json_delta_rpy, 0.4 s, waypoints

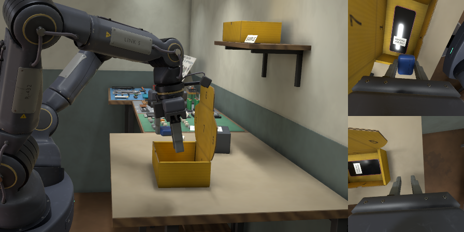R 447 -170 142, 17 -1 -98, -2 -100 1, 26. L 453 98 118, -1 0 -100, -99 -13 1, 43. Base. Camera 287 -1143 404, 15 97 -19, 99 -14 3

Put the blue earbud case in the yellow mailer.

{"right": {"position": {"x": 0.1, "y": -0.6, "z": 0.2}}, "left": {"position": {"x": 32.3, "y": -118.7, "z": -9.4}, "rotation": {"roll": -0.2, "pitch": -0.2, "yaw": 0.0}, "grip": 0.35}}
